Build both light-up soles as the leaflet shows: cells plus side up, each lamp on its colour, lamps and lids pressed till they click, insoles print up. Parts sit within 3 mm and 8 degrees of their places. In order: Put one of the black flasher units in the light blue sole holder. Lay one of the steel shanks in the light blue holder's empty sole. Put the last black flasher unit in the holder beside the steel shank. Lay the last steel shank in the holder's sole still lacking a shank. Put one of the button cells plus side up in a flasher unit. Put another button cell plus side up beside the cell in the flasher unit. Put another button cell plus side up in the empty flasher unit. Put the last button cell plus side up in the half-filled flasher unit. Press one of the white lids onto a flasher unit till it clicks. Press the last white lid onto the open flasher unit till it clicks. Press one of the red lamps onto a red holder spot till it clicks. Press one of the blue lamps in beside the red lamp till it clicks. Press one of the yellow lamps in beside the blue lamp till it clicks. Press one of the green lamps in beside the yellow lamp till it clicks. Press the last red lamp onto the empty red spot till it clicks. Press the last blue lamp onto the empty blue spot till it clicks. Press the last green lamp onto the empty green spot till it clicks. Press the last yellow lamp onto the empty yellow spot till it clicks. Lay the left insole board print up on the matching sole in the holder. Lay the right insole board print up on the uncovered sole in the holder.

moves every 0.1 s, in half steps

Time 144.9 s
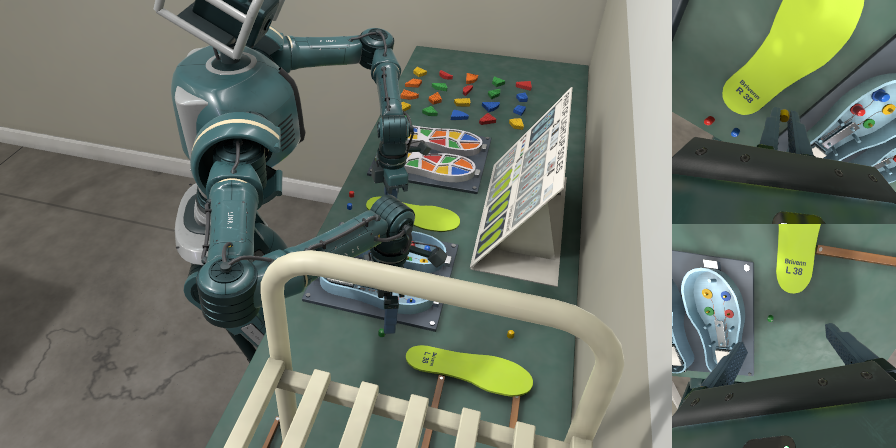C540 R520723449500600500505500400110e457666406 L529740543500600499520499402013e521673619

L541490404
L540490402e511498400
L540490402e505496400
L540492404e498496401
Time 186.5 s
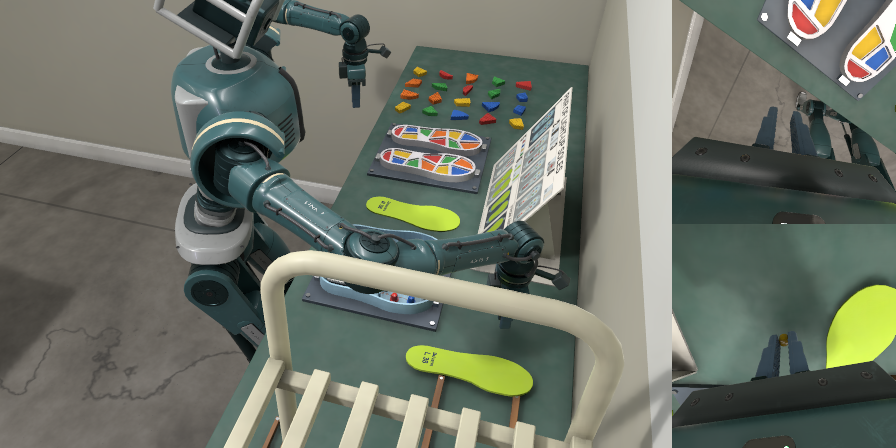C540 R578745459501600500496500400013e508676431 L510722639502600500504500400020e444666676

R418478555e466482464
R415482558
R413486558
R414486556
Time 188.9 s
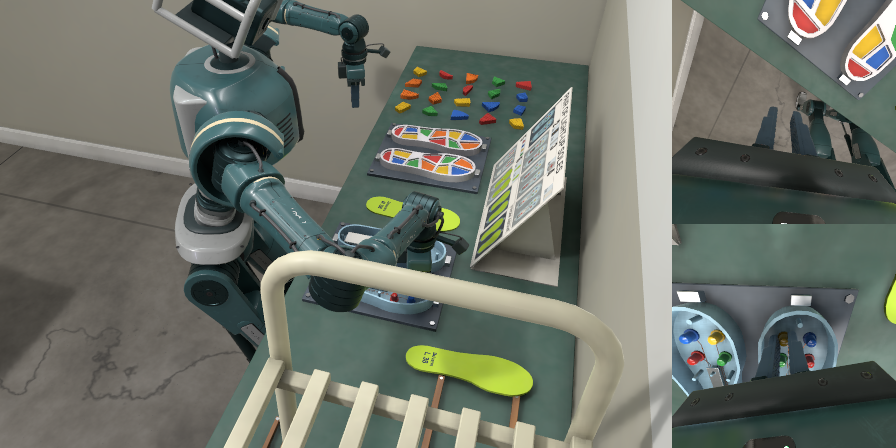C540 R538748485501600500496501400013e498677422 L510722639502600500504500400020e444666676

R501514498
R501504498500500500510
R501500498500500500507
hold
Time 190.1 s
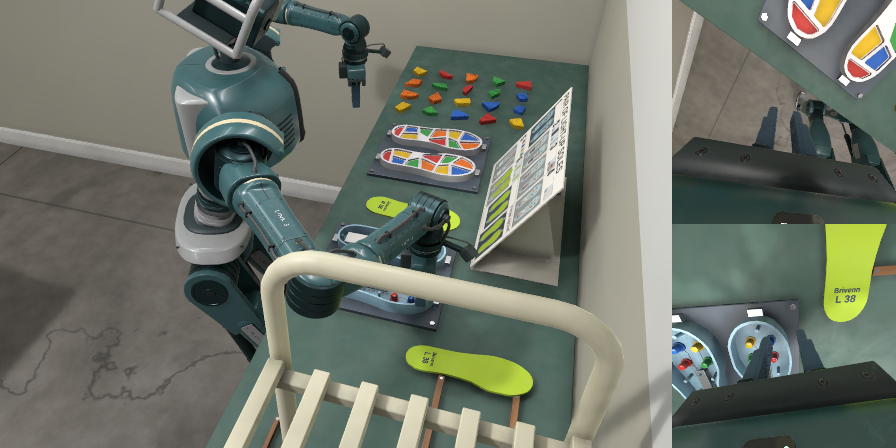C540 R539738466500600495484495401039e489672415 L510722638502600500504500400020e444666676

R503510386489518502540
R503514388489518502537
R502522403491516501500
R500530423493514502500
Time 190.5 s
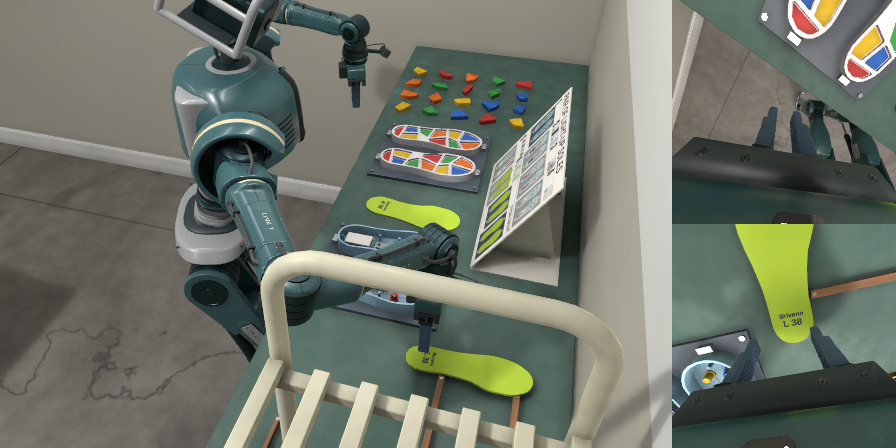C540 R540742444498599488473488405075e479671411 L510722639502600500504500400020e444666676

R499524457496508501500
R501510485
hold
hold
hold
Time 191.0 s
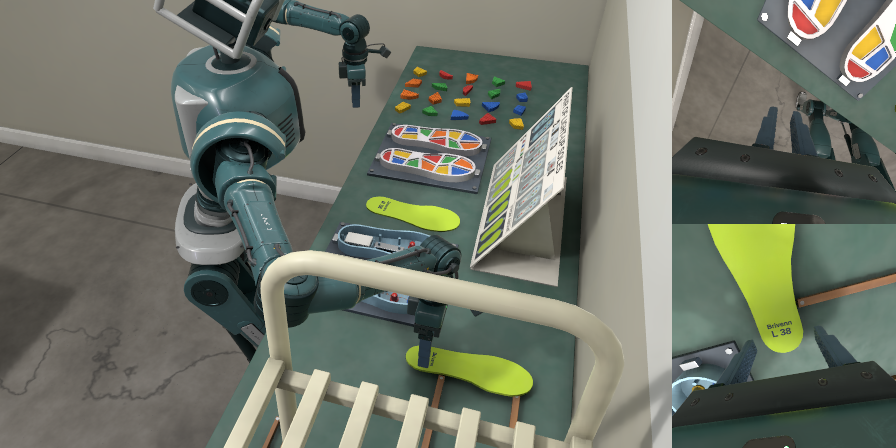C540 R540744441498599487470487405081e477671411 L510722639502600500504500400020e444666676

R499516502
R499534502e511502504
R500538500
R500528500
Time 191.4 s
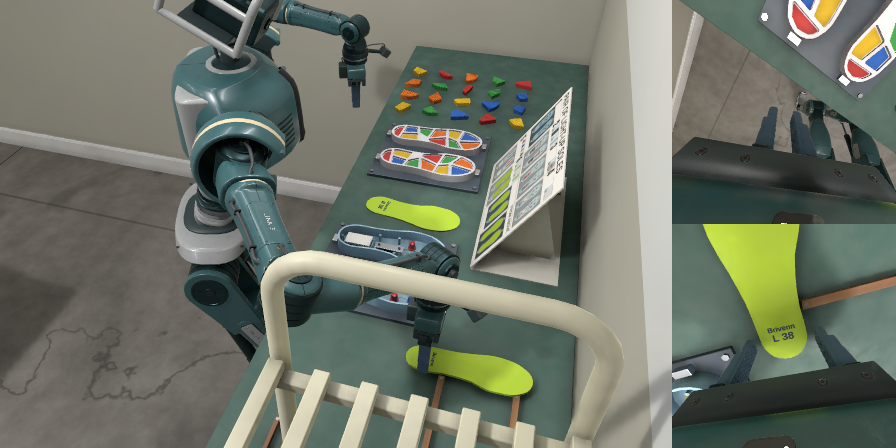C540 R540749441498599487470487405081e479672411 L510722639502600500504500400020e444666676

R498518499
hold
hold
R500500500498500499482
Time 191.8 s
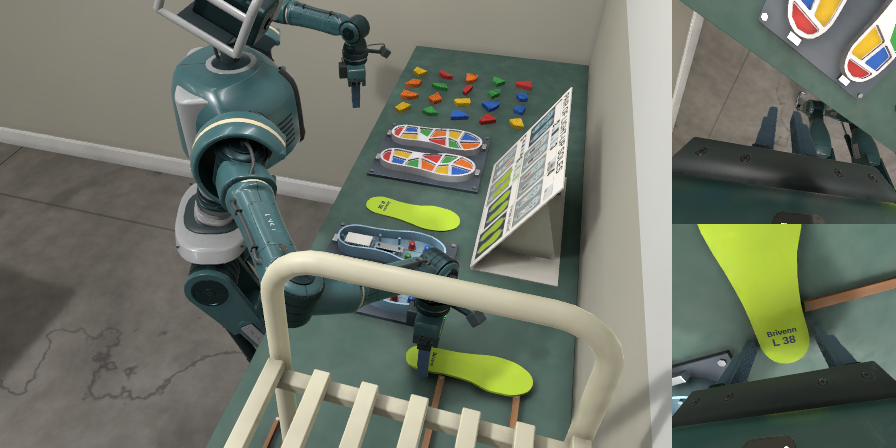C540 R540751441498599487470487405081e479672411 L510722639502600500504500400020e444666676

hold
R499500502500500500500
hold
hold
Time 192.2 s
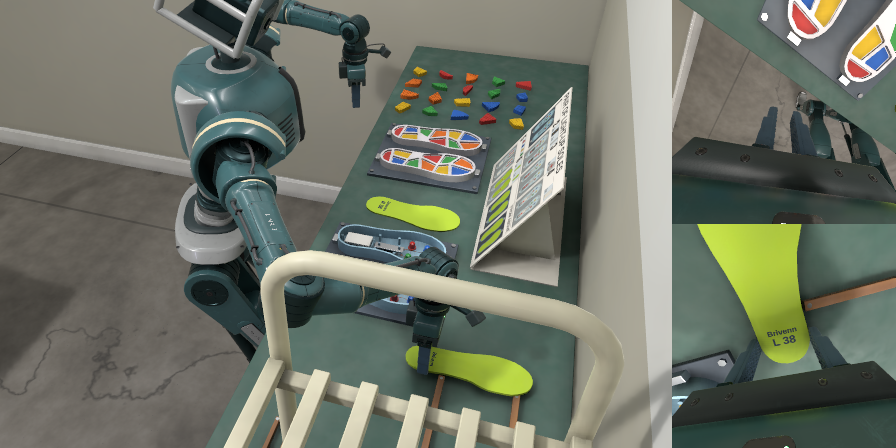C540 R540751441498599486470486405067e479672411 L510722639502600500504500400020e444666676

hold
R497468508
R492440521503500499500
R482436549504500499500
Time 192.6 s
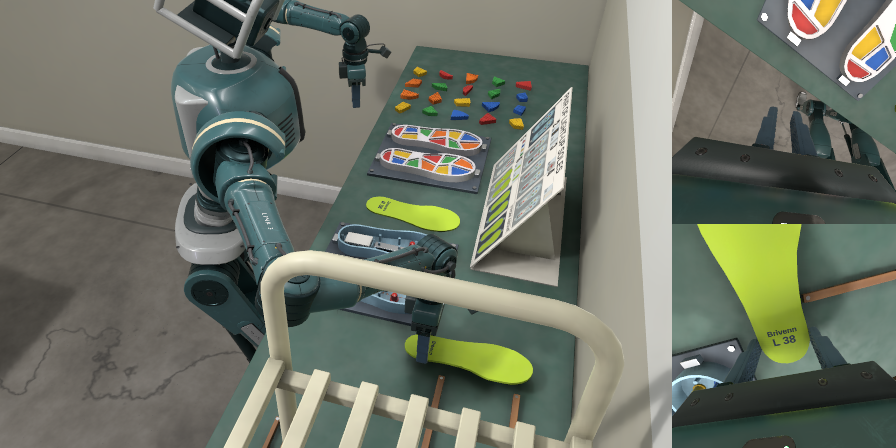C540 R538743444499599487470488405067e478671411 L510722639502600500504500400020e444666676

R472454577504500499500
R467474596504500499500
R463490601504500499500
R463496601504500499500e543504518
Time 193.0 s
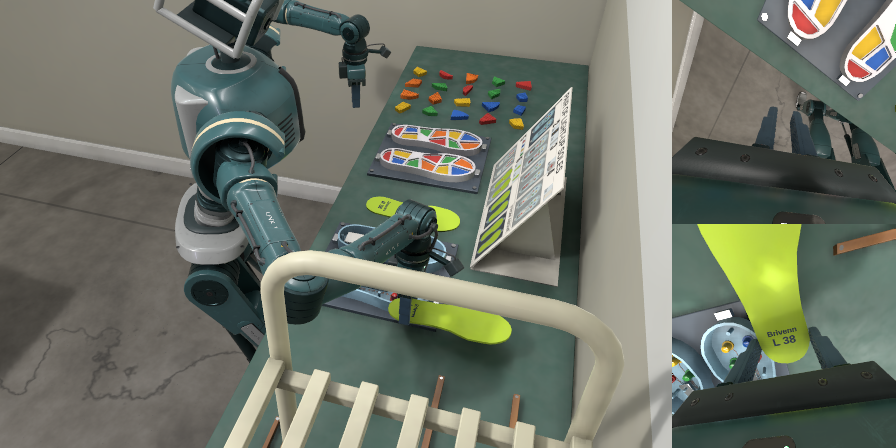C540 R531738464499600490470491405067e481671412 L510722639502600500504500400020e444666676

R463498601506500500500
R462496603
R460496603504500499500
R463496601504500499500
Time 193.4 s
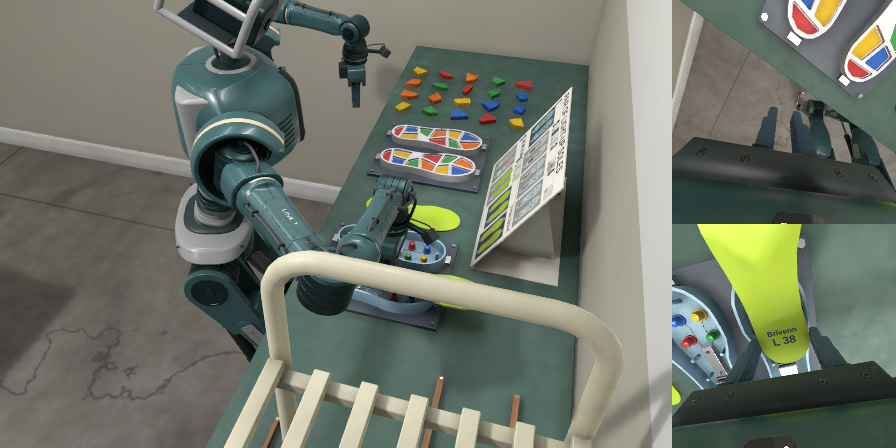C540 R522737485500600494470494405067e493673418 L510722639502600500504500400020e444666676

R463496601506500500500e569512549
R463496601506500500500
R465496602504500499500
R465498602504500499500
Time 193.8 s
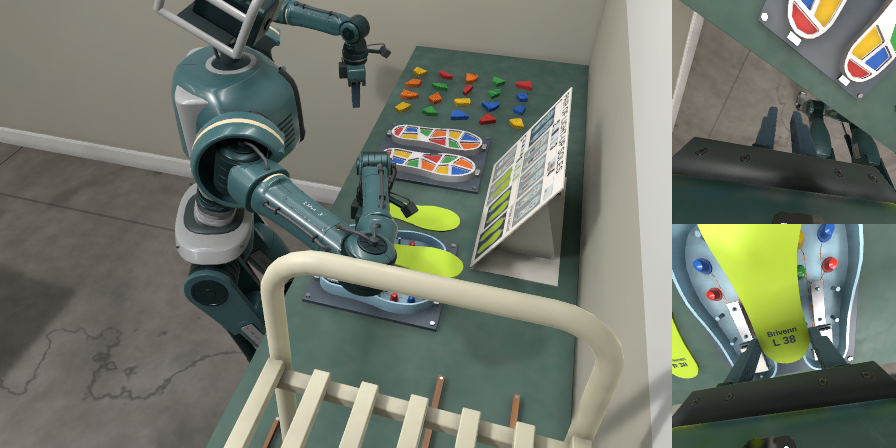C540 R514737507500600497470497405067e508677431 L510722639502600500504500400020e444666676

R464500600505500498500
R468512586505500498500
R476524566504500499500
R487520536
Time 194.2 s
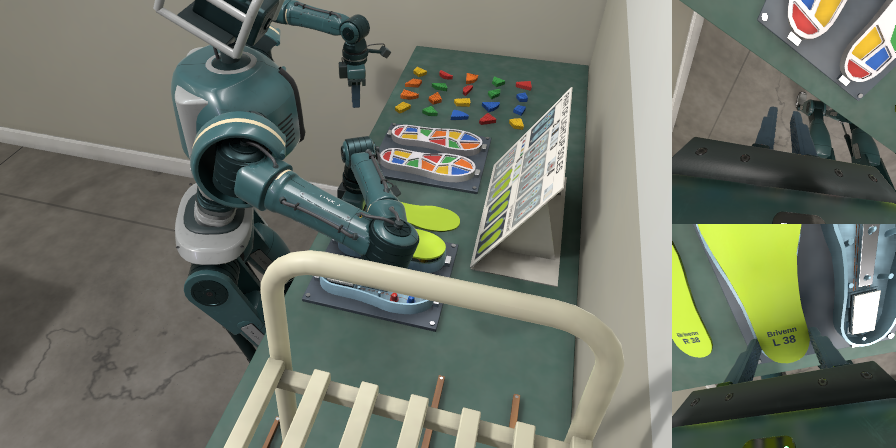C540 R507740523500600500470500405067e519683447 L510722639502600500504500400020e444666676

hold
R499500502
R500500500
R500502500
R501508498
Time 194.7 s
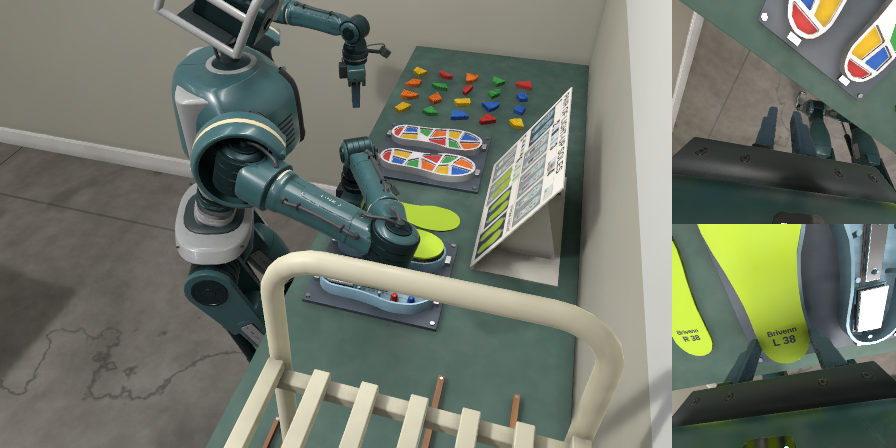C540 R507740524500600500470500405067e520684449 L510722639502600500504500400020e444666676

R501516498503500499500
R501516498
R500512500500500500500
hold
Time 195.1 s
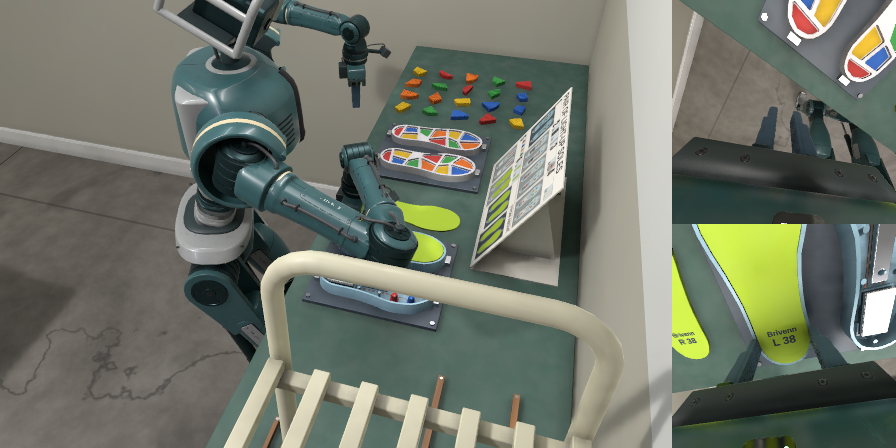C540 R507743524501600501470501405067e519686448 L510722639502600500504500400020e444666676

hold
R500502500
hold
R500502500500500500510
R500502500500500500509
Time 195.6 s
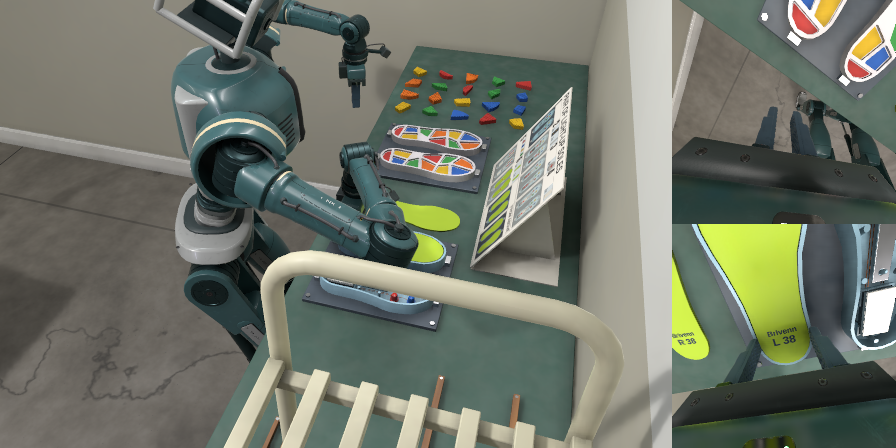C540 R507743524501600501470501405072e519686449 L510722639502600500504500400020e444666676

hold
hold
R502500501
R510482512500502500500e511484510
R526466529
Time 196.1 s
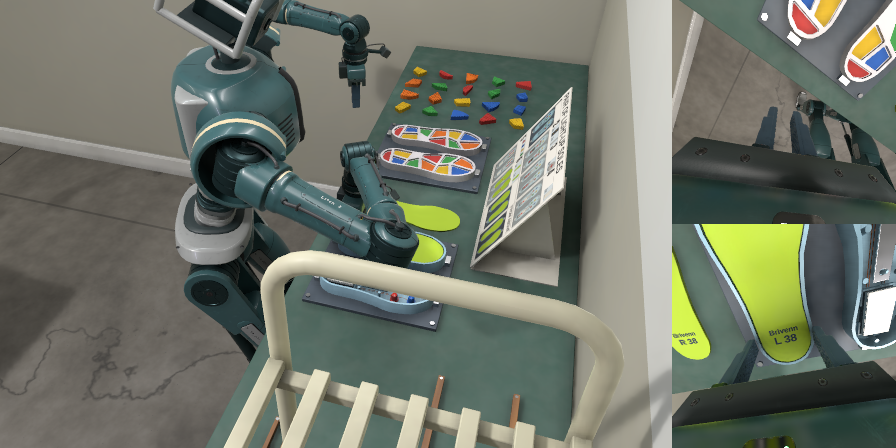C540 R508742525500600501470501405076e520685450 L510722638502600500504500400020e444666676

R543474552500504500500
R558494568500506500500
R564506577500506500500
R564510577500506500500
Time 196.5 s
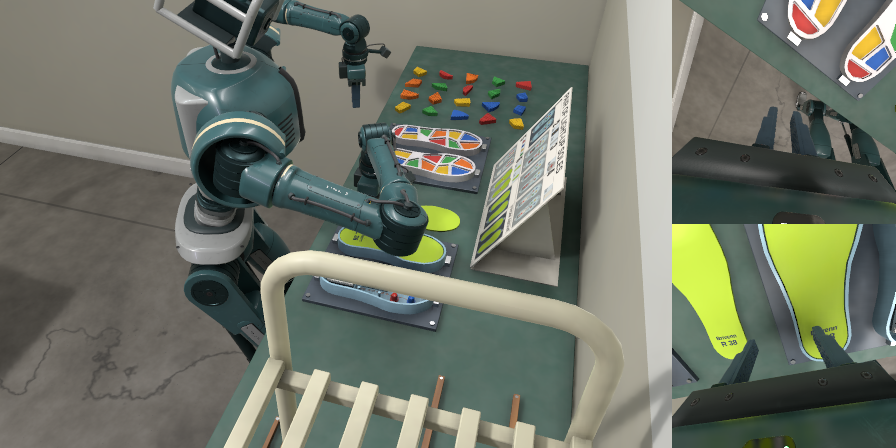C540 R519739538500600500466501406076e525683462 L510722639502600500504500400020e444666676

R563512578
R562516576503504499500
R554524567501506498500
R543528552
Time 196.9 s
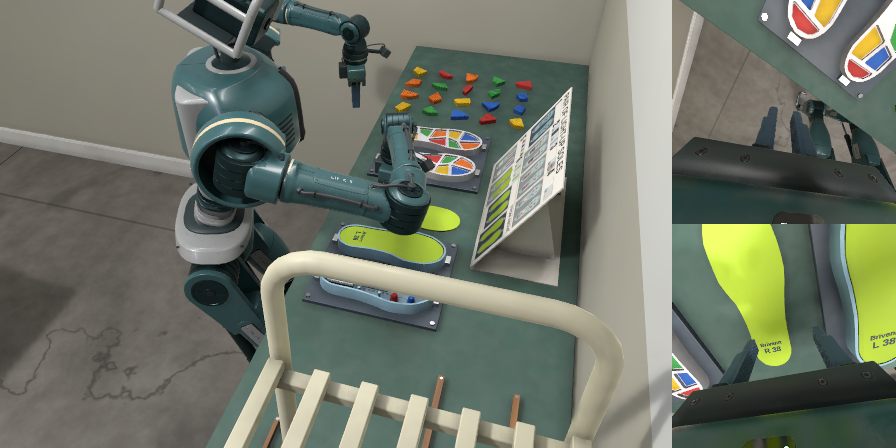C540 R531742554500600500463501407076e528685478 L510722639502600500504500400020e444666676

R526520529500502500500e502502530
hold
R502500501
hold
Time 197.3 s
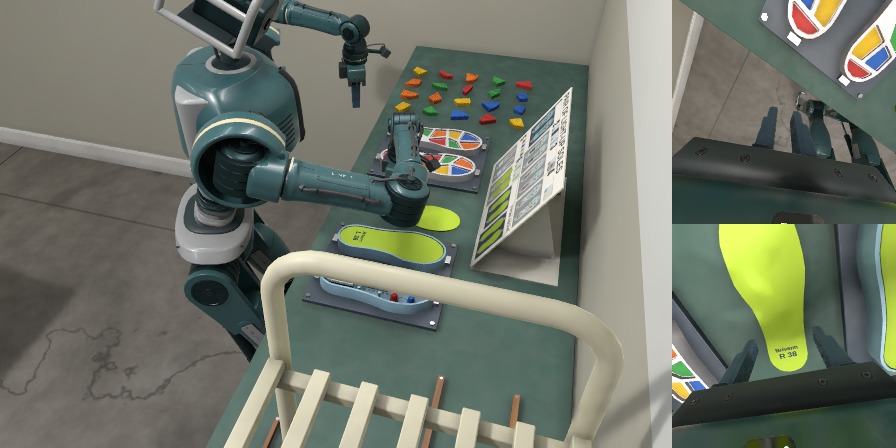C540 R534745557500600500462500408076e528685482 L510722639502600500504500400020e444666676

R500504500
R500518500
R501532498501500498500
R500534500
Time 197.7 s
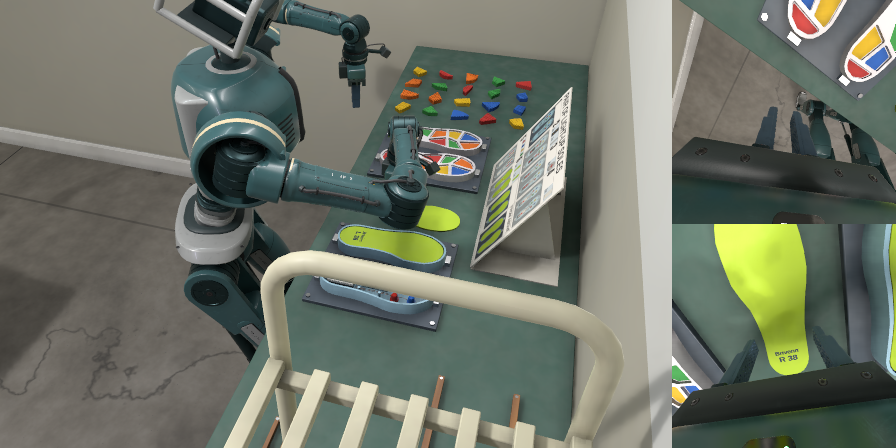C540 R534748558501600501462501408076e527687482 L510722639502600500504500400020e444666676

R500530500
R500516500
R500506500
hold
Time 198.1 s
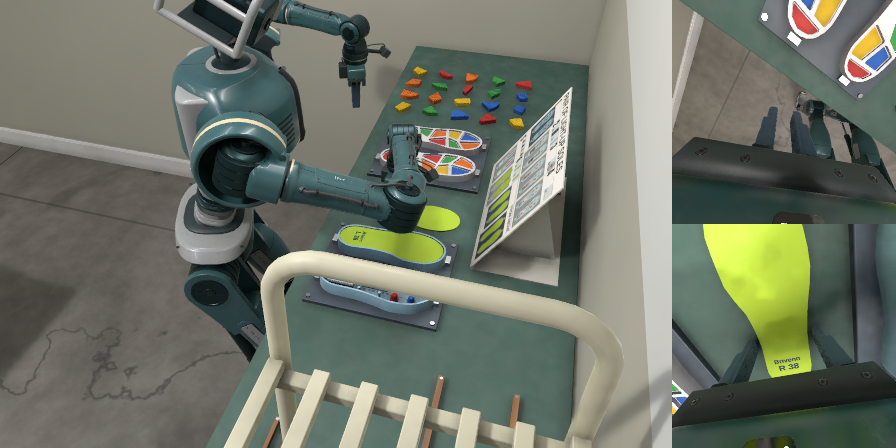C540 R534752557501600501462501407076e527689482 L510722639502600500504500400020e444666676

R500500500502500501483
hold
hold
hold
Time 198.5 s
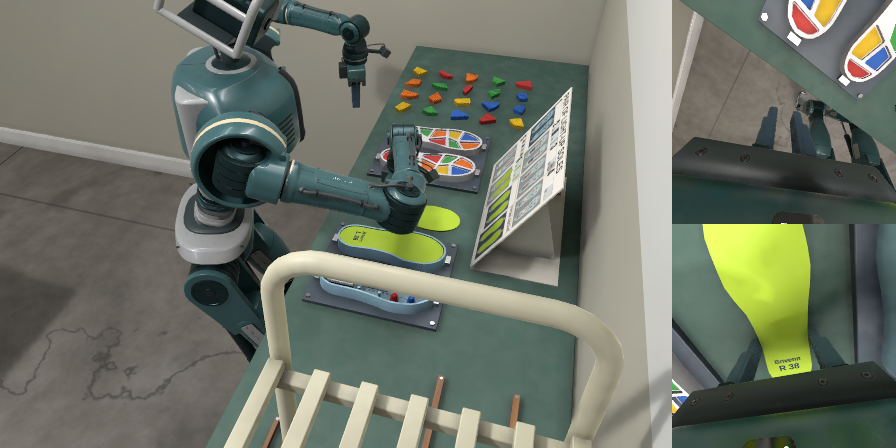C540 R534752558501600502462502407065e527689482 L510722639502600500504500400020e444666676

hold
hold
R496470492
R492442482
R484436456500498500500
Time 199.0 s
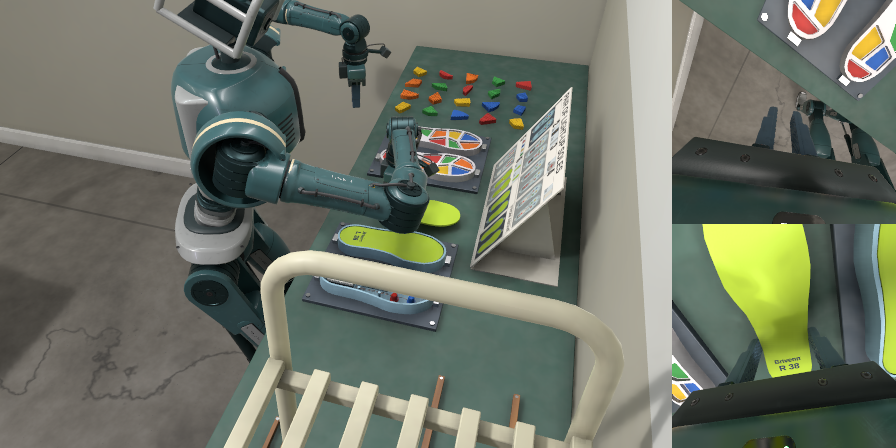C540 R533745555501600502462502407065e527687479 L510722639502600500504500400020e444666676

R472450430497496501500e498472429
R466470413498496499500e490476416
R462486407500496500500
R461494403499496502500
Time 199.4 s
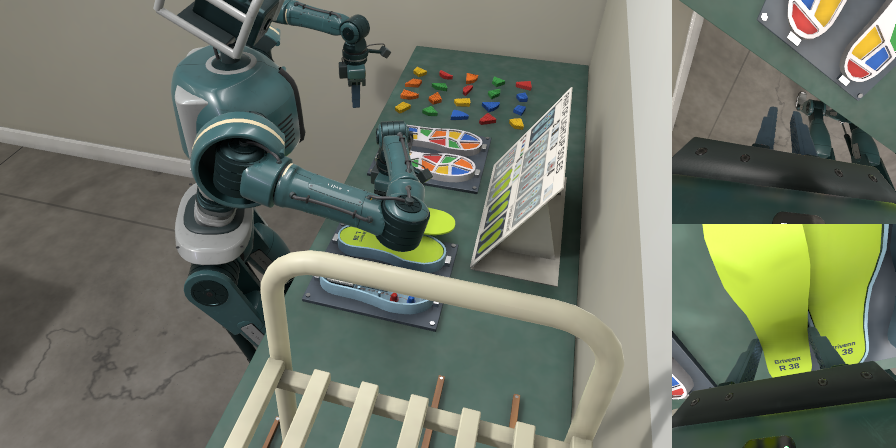C540 R526739536501600502465502406065e525682462 L510722639502600500504500400020e444666676

R461494403
R461496403497498501500
R460496405500496500500
R461496403500496500500e437482409
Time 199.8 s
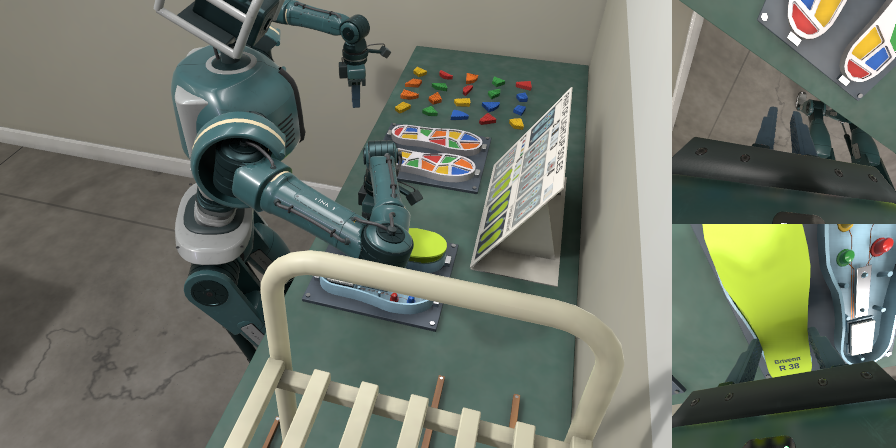C540 R518738516501600502467502406065e516681442 L510722639502600500504500400020e444666676

R461494403e429476410
R460494405499496502500
R462498407
R468512420
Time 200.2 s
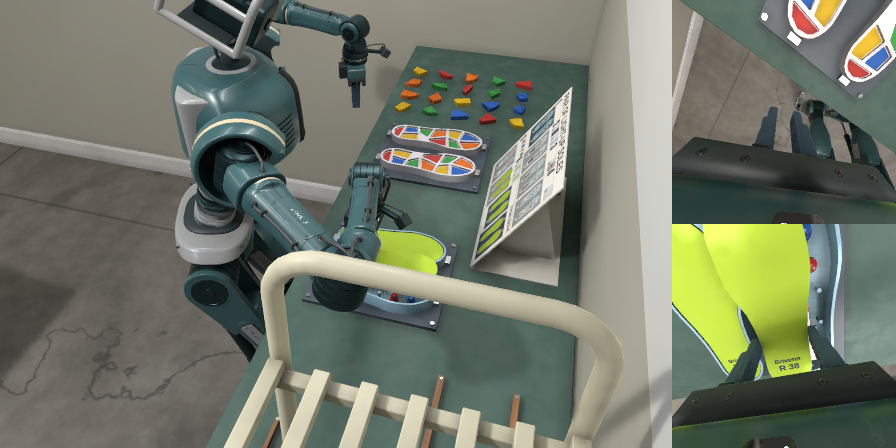C540 R511737495501600502469502405065e499676422 L510722639502600500504500400020e444666676

R474522437498498499500
R485518465
hold
hold
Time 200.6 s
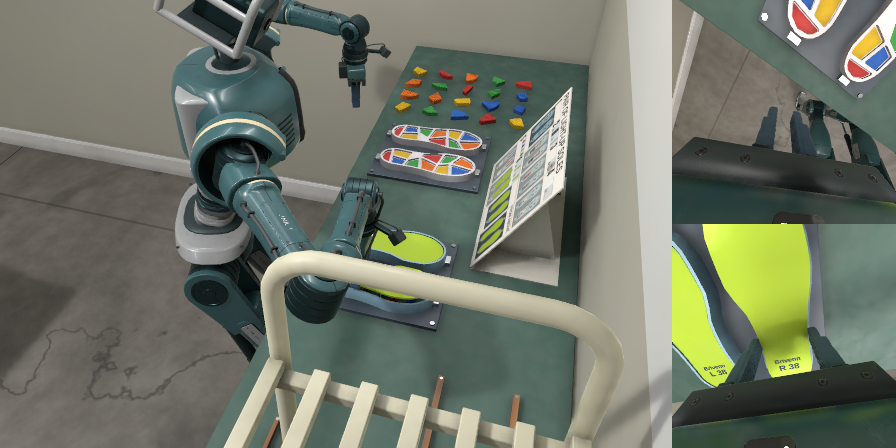C540 R508740489501600501470501405065e489675416 L510722639502600500504500400020e444666676

R500500500
hold
R500508500
R502514501
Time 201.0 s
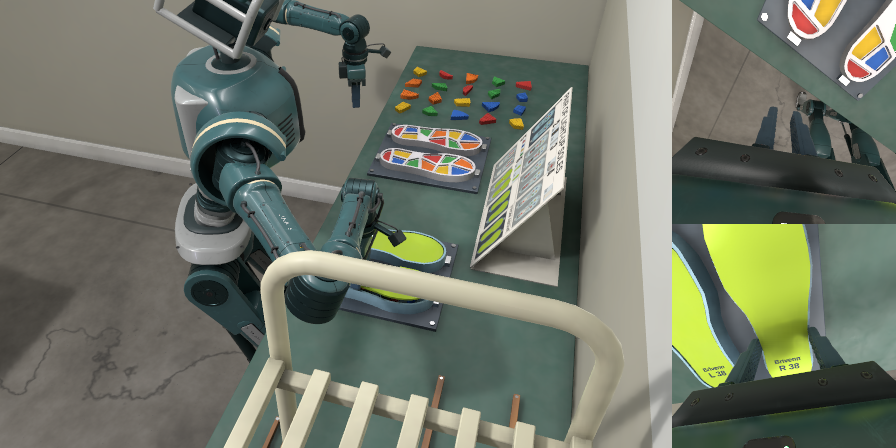C540 R508741489501600501470501405065e489676416 L510722639502600500504500400020e444666676

R502516501
R500512500
hold
R500502500
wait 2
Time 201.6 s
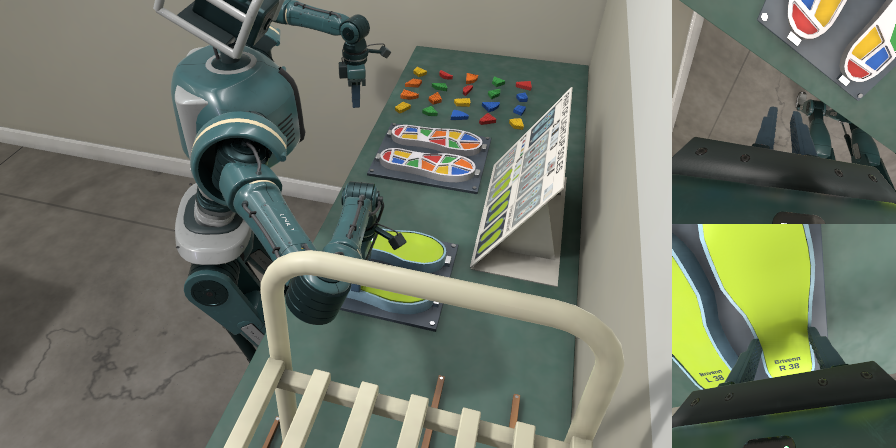C540 R508743489501600501470501405065e489677416 L510722639502600500504500400020e444666676

R500500500
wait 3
R500500500500500500510
R500500500500500500509
hold
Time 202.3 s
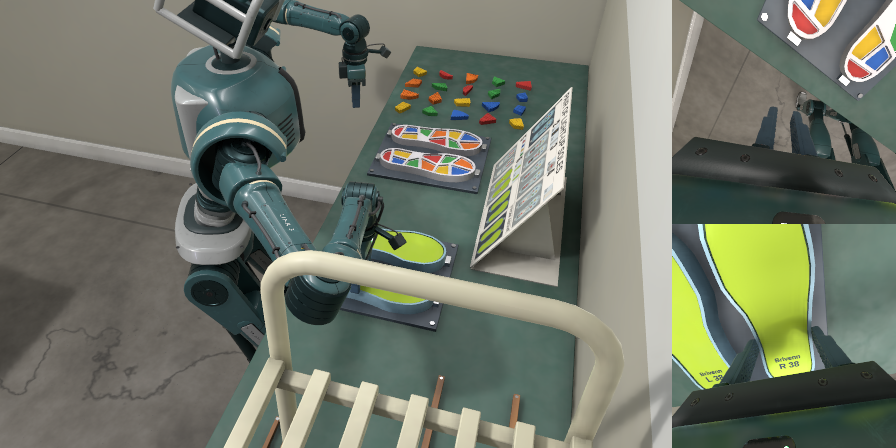C540 R508743489501600501470501405074e489677416 L510722639502600500504500400020e444666676

hold
R501490496
R502464488
R508442473
R514432450
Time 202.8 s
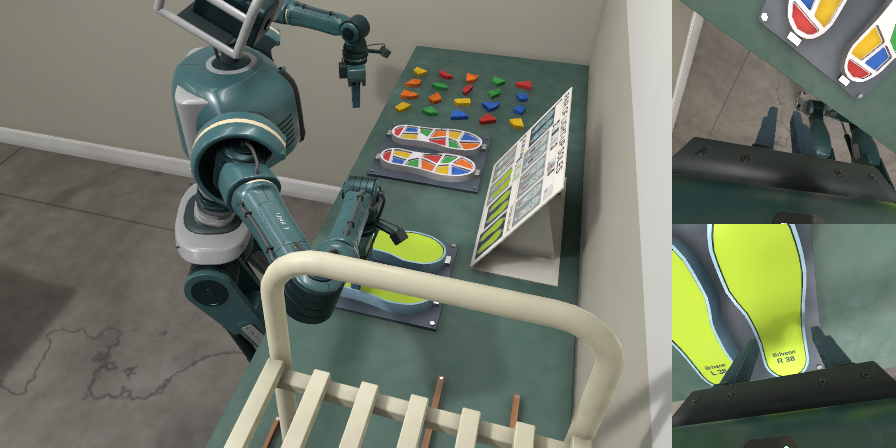C540 R509736486501600501470501405074e486673414 L510722639502600500504500400020e444666676

R518434432499500502536
R522438423
R523444421
R520450427
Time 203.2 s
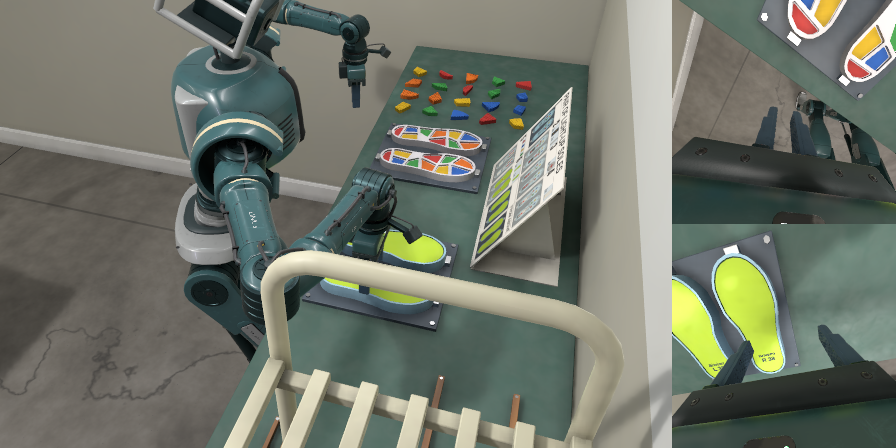C540 R514723471501600501470501405095e470667408 L510722639502600500504500400020e444666676

R515462442
R507480469
hold
hold
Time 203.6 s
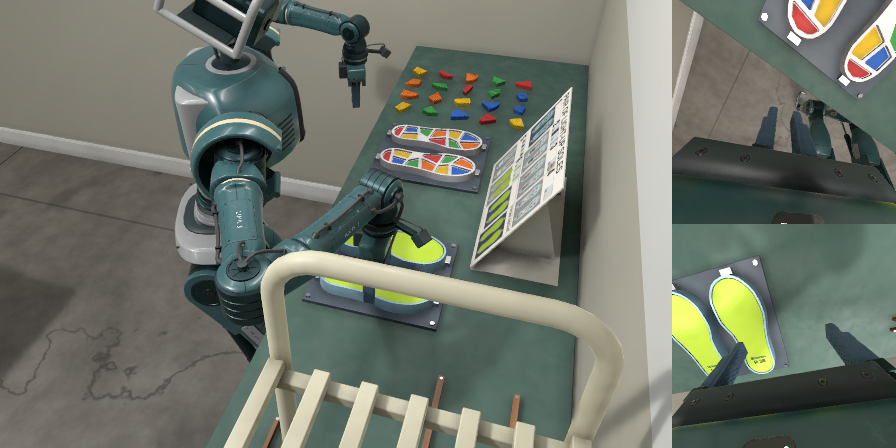C540 R516718463501600500470501405110e464666407 L510722639502600500504500400020e444666676

hold
hold
L500500500500500500540
L500500500500500500540
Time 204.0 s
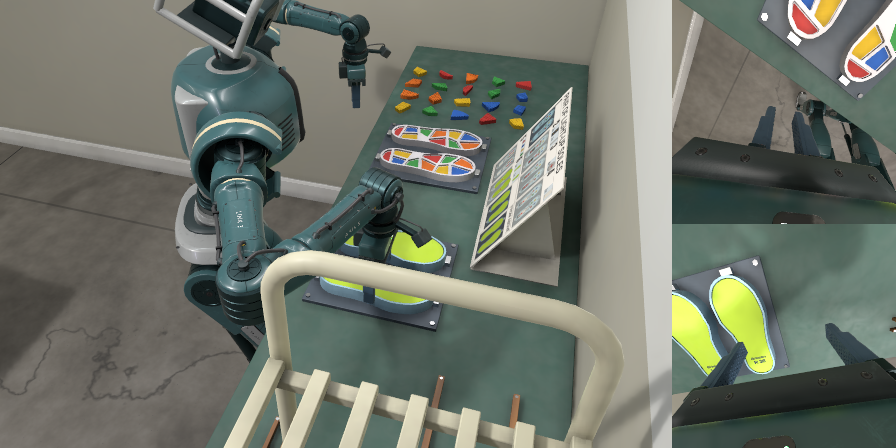C540 R516718463501600500470500405110e465666407 L510722639502600500504500400029e444666676

L500500500500500500540
L500500500500500500540
L500500500500500500540
L500500500500500500540
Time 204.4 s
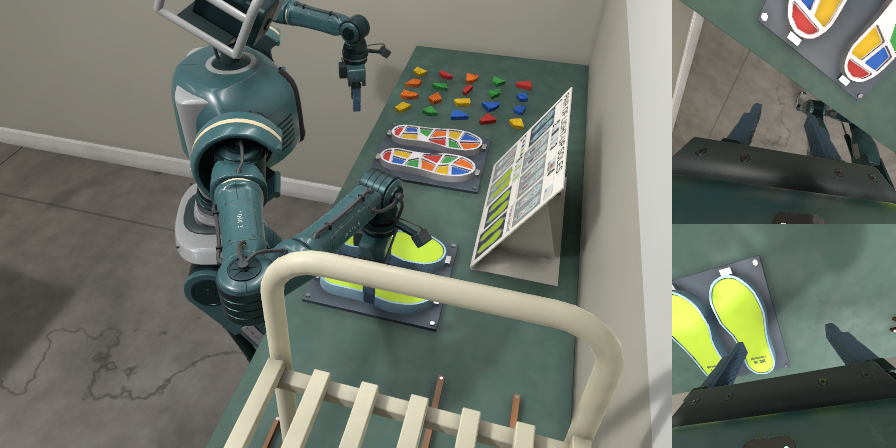C540 R516718463501600500470500405110e465666407 L510722639502600500504500400065e444666676

L500500500500500500540
L500500500500500500540
hold
hold
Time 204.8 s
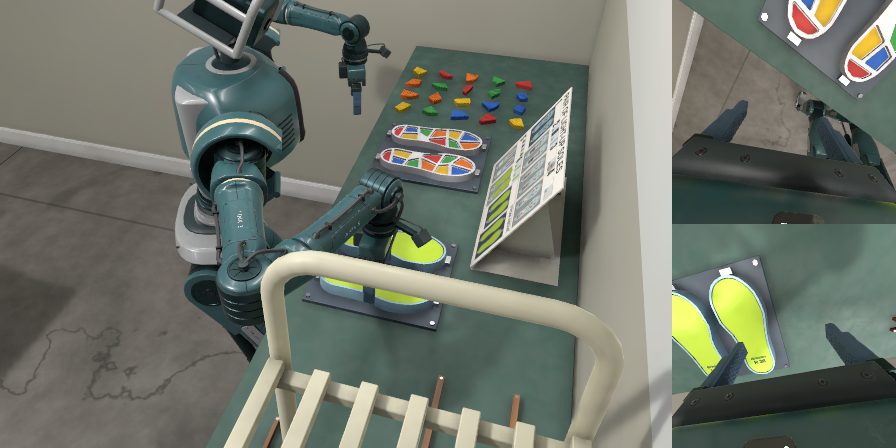C540 R516718463501600500470500405110e465666407 L510722639502600500504500400101e444666676

hold
hold
hold
hold
